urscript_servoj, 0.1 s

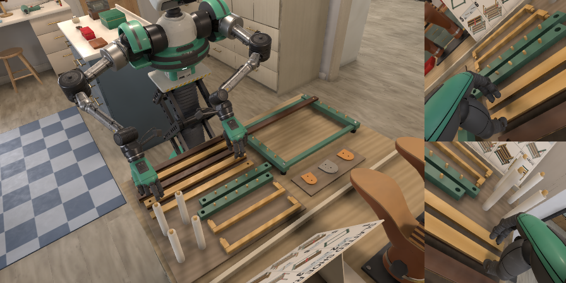R joints 68 75 -77 93 64 -41 29, 556 -406 71, 1 1 -100, 100 -1 1, 37, tips 15 21 124, 24 72 126, 6 72 125, -10 40 66, -21 39 60. L joints 85 10 -96 81 42 -71 82, 559 -71 72, 0 0 -100, -100 1 0, 36, tips 15 -22 124, 24 -72 125, 7 -72 126, -10 -40 66, -21 -40 59. Torso joints 247. Base. Camera 1264 -509 839, -68 34 -65, 52 85 -11
servoj([1.1862, 1.3037, -1.3385, 1.6278, 1.1182, -0.7192, 0.5088]) # right
rq_move(158) # right
set_thumb([0.015, 0.021, 0.124]) # right
set_index([0.024, 0.072, 0.126]) # right
set_middle([0.006, 0.072, 0.125]) # right
set_ring([-0.010, 0.040, 0.066]) # right
set_little([-0.021, 0.039, 0.060]) # right
servoj([1.4787, 0.1792, -1.6834, 1.4181, 0.7290, -1.2393, 1.4290]) # left
rq_move(160) # left
set_thumb([0.015, -0.022, 0.124]) # left
set_index([0.024, -0.072, 0.125]) # left
set_middle([0.007, -0.072, 0.126]) # left
set_ring([-0.010, -0.040, 0.066]) # left
set_little([-0.021, -0.040, 0.059]) # left
set_torso([0.247])
set_base([0.000, 0.000, 0.0000])

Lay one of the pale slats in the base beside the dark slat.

servoj([1.1791, 1.2981, -1.3409, 1.6227, 1.1105, -0.7112, 0.5143]) # right
rq_move(157) # right
set_index([0.024, 0.073, 0.126]) # right
servoj([1.4675, 0.1749, -1.6876, 1.4077, 0.7187, -1.2306, 1.4323]) # left
set_middle([0.007, -0.073, 0.126]) # left
set_little([-0.021, -0.039, 0.059]) # left
set_base([0.000, 0.000, 0.0001])
